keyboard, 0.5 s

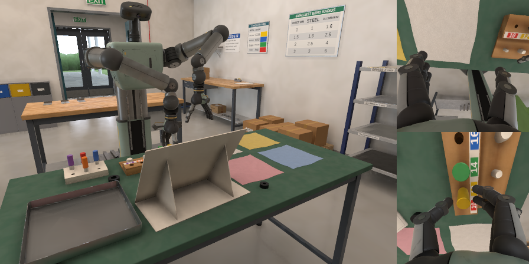R -142 448 1173, -4 100 0, -51 -2 86, 39, tips 0 -29 145, 23 27 147, 0 28 147, -23 101 131. L 2 343 1358, 0 100 0, -86 0 -50, 126, tips 0 76 145, 23 -74 147, 0 -74 147, -23 -74 147. Base. Camera 537, 0 30 95, 100 0 0

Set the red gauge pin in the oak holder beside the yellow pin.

R> r19 x1
